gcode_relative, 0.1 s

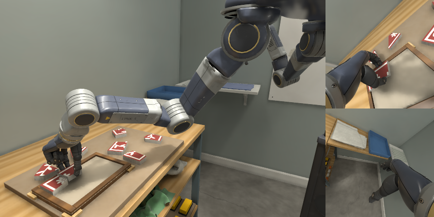R 508 -326 1177, 0 0 -100, 100 0 0, 96, tips 15 -12 123, 21 106 124, 4 106 125, -13 107 122, -28 104 102. L 335 611 918, 0 0 -100, -91 -42 -1, 41, tips 15 -19 124, 23 -75 125, 6 -74 125, -10 -42 56, -22 -42 51. Base. Camera -235 653 1253, 81 -51 -29, -54 -84 0

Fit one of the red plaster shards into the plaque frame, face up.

T2 G91 G1 X0.2 Y1.0 Z-0.9 A0.0 B0.0 C0.0 S25.8
